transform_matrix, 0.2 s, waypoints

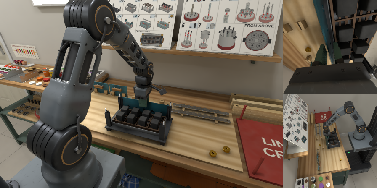R 486 -64 111, 0 0 -100, -100 -2 0, 22. Base. Camera -120 -298 560, 79 32 -52, 36 -93 -3
matrix: 0.016 -1.000 0.003 0.486 -1.000 -0.016 0.000 -0.064 0.000 -0.003 -1.000 0.111; gripper: 0.022
base: 0.000 0.000 0.000

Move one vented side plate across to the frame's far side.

matrix: 0.015 -1.000 0.003 0.486 -1.000 -0.015 0.000 -0.064 0.000 -0.003 -1.000 0.112; gripper: 0.000
